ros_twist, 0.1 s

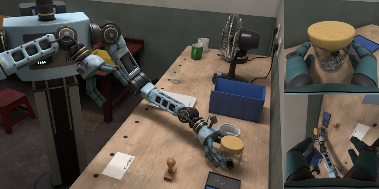R 430 147 1099, 48 51 -71, -24 -70 -67, 93, tips 18 -55 131, 19 54 131, -19 54 131, -19 -54 131. L 606 520 848, 94 23 -26, 24 -97 1, 102, tips 19 59 131, 19 -59 131, -19 -59 131, -19 58 131. Camera 1196 -66 1527, -81 33 -49, 38 93 1

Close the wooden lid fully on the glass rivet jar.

right_twist: {linear: {x: 0.000, y: 0.000, z: 0.000}, angular: {x: 0.00, y: 0.00, z: 0.00}}
right_gripper: {position: 0.093}
right_thumb: {thumb_x: 0.000, thumb_y: 0.000, thumb_z: 0.000}
right_index: {index_x: 0.000, index_y: 0.000, index_z: 0.000}
right_middle: {middle_x: 0.000, middle_y: 0.000, middle_z: 0.000}
right_ring: {ring_x: 0.000, ring_y: 0.000, ring_z: 0.000}
left_twist: {linear: {x: -0.008, y: -0.002, z: -0.001}, angular: {x: 0.00, y: 0.00, z: 0.00}}
left_gripper: {position: 0.100}
left_thumb: {thumb_x: 0.000, thumb_y: 0.000, thumb_z: 0.000}
left_index: {index_x: 0.000, index_y: 0.012, index_z: 0.000}
left_middle: {middle_x: 0.000, middle_y: 0.000, middle_z: 0.000}
left_ring: {ring_x: 0.000, ring_y: 0.000, ring_z: 0.000}
